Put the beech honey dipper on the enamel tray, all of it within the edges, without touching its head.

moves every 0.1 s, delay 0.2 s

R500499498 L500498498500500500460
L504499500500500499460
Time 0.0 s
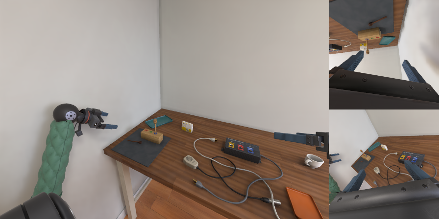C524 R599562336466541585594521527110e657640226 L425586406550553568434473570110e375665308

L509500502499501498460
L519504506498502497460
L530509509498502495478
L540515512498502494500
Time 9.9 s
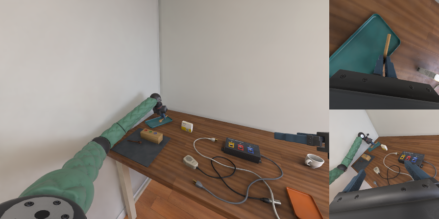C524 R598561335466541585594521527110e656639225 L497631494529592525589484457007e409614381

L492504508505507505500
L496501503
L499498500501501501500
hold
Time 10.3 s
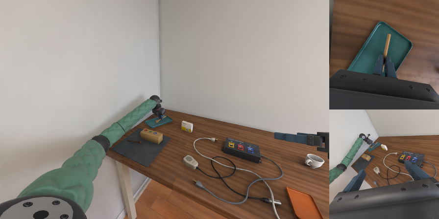C524 R598561335466541585594521527110e656639225 L492636500523592531582499442007e408612381

hold
L500498498
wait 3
L501498498
hold
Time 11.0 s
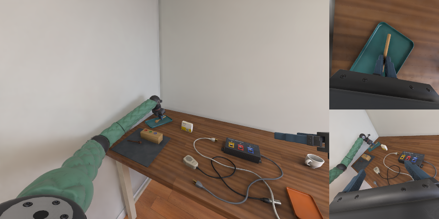C524 R598561335466541585594521527110e656639225 L492636501523592532581500442007e408612381

hold
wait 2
L500501498
L500503498
L500503499
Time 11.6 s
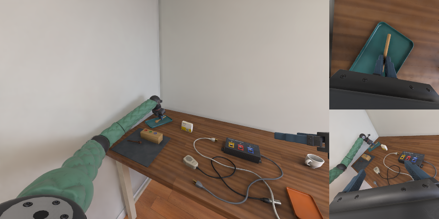C524 R598561335466541585594521527110e656639225 L492636500523592532581500442007e408612381

L500503499
L500504498
L500503498
L500503499
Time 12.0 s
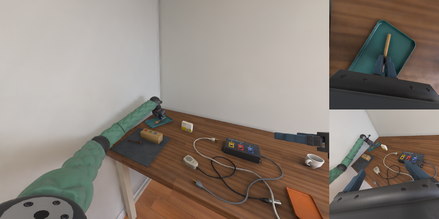C524 R598561335466541585594521527110e656639225 L492639500523592532581500442007e408613381

L500502499
L500498498
hold
hold
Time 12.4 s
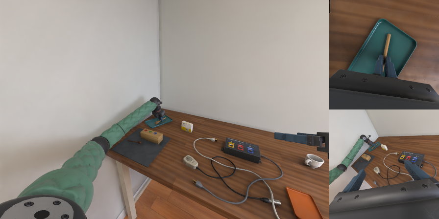C524 R598561335466541585594521527110e656640225 L492640501523592532581500442007e408614381

hold
hold
hold
L500498499500500500519
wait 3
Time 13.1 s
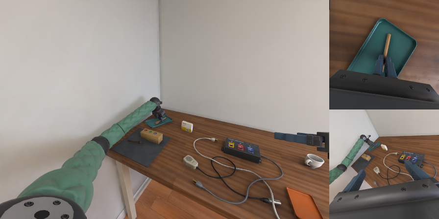C524 R598561335466541585594521527110e656639225 L492639500523592532581500442007e408614381

L500496499
L500490498
L500480496501500500524
L502468493
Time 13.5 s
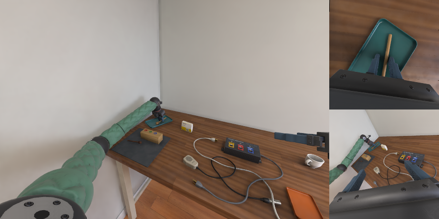C524 R598561335466541585594521527110e656639225 L492639500523592532581500442026e408614381

L505459490500500500532
L511455486
L514458485
L514465486
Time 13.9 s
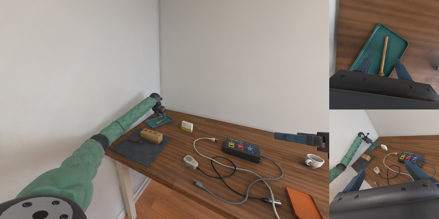C524 R599561335466541585594521527110e657639225 L493628498523592532581500442071e408610382

L510475490
L505487494
hold
L500498498
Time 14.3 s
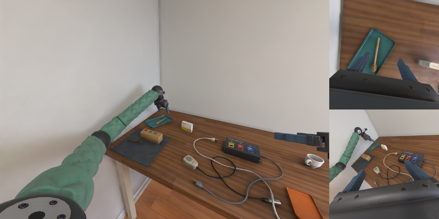C524 R598562335466541585594521527110e656639225 L498614493523592532581500442079e409607384

hold
hold
hold
hold
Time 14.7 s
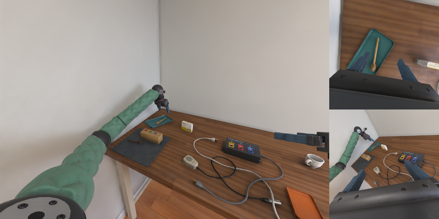C524 R598561335466541585594521527110e656639225 L499613492523592532581500442079e409606384

hold
hold
hold
hold
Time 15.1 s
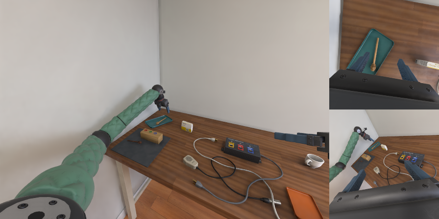C524 R598561335466541585594521527110e656639225 L499613493523592532581500442079e409606384

done
